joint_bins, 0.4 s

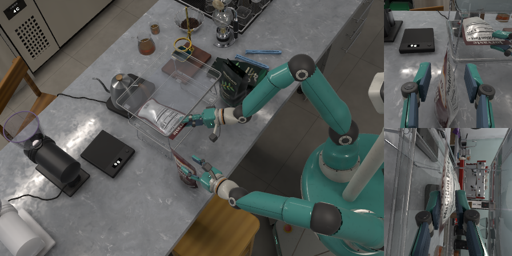R joints 13 24 117 -1 -43 -108, 653 -339 154, 97 -14 -21, 20 -6 98, 19. L joints -22 42 91 120 22 -148, 651 -129 202, 62 -74 -26, -77 -64 0, 45. Torso joints 527. Camera 610 506 1572, 1 -50 -87, -99 12 -8

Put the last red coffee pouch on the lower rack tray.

112 112 161 144 115 116 50 136 104 158 129 136 122 187 128
